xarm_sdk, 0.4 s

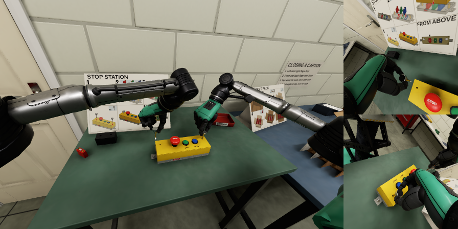R 450 -316 978, 0 0 -100, -31 95 0, 7, tips 15 32 124, 16 62 125, 6 45 63, -10 43 55, -22 42 50. L 489 -111 1014, -1 0 -100, -76 -64 0, 7, tips 18 -31 124, 16 -63 126, 6 -45 63, -10 -43 56, -22 -41 51. Base. Camera 152 -35 1297, 78 -33 -53, -36 -93 5
right.set_servo_cartesian([449.5, -315.6, 977.6, -179.8, 0.1, -162.0])
right.set_gripper_position(60)
right.move_thumb(15.2, 31.6, 123.7)
right.move_index(15.6, 62.1, 125.4)
right.move_middle(6.3, 44.7, 62.5)
right.move_ring(-10.0, 43.4, 55.5)
right.move_little(-21.9, 42.0, 50.4)
left.set_servo_cartesian([488.8, -110.6, 1014.2, 179.9, 0.4, -49.9])
left.set_gripper_position(63)
left.move_thumb(17.6, -31.5, 124.3)
left.move_index(16.0, -62.6, 125.6)
left.move_middle(6.2, -44.7, 62.8)
left.move_ring(-9.9, -43.4, 55.6)
left.move_little(-21.7, -41.5, 50.7)
base.move(0.0, 0.0, 0.0)

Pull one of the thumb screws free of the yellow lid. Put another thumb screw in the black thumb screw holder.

right.set_servo_cartesian([449.7, -315.2, 978.1, -180.2, 0.5, -205.8])
right.set_gripper_position(0)
right.move_thumb(17.4, 53.4, 116.0)
right.move_index(19.4, 39.4, 116.4)
right.move_middle(6.3, 44.8, 62.6)
right.move_ring(-10.1, 43.7, 55.4)
right.move_little(-21.4, 41.5, 50.6)
left.set_servo_cartesian([545.2, -35.3, 1011.5, 179.9, 0.4, -59.9])
left.set_gripper_position(0)
left.move_thumb(17.4, -48.8, 118.7)
left.move_index(18.8, -43.4, 118.9)
left.move_middle(6.1, -44.8, 63.1)
left.move_ring(-10.3, -43.0, 55.7)
left.move_little(-21.2, -41.5, 50.8)
